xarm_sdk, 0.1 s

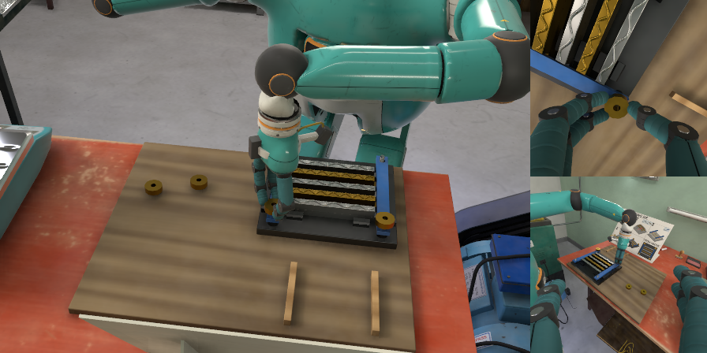R 247 -266 317, 63 71 -32, 78 -58 23, 126, tips 0 -75 146, 12 74 147, -12 74 147. L 537 26 68, -1 -1 -100, 76 65 -1, 20, tips 0 18 145, 12 -20 146, -12 -18 146. Base. Camera 1238 272 725, -73 -27 -63, -38 93 3
right.set_servo_cartesian([247.3, -266.1, 317.2, 144.3, -66.5, 86.5])
right.set_gripper_position(850)
right.move_thumb(0.0, -74.9, 145.6)
right.move_index(11.5, 73.6, 146.7)
right.move_middle(-11.5, 73.6, 146.7)
left.set_servo_cartesian([537.4, 26.4, 67.9, -179.3, -0.1, 130.6])
left.set_gripper_position(137)
left.move_thumb(0.0, 18.5, 144.9)
left.move_index(11.5, -19.8, 146.1)
left.move_middle(-11.5, -18.2, 145.5)
base.move(0.0, 0.0, 0.0)

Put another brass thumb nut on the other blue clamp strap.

right.set_servo_cartesian([247.3, -266.0, 317.2, 144.3, -66.5, 86.5])
left.set_servo_cartesian([537.1, 25.0, 67.9, -179.3, -0.1, 102.6])
left.set_gripper_position(37)
left.move_thumb(0.0, 9.3, 142.1)
left.move_index(11.5, -10.6, 143.3)
left.move_middle(-11.5, -12.1, 143.8)
base.move(-0.1, 0.0, 0.0)
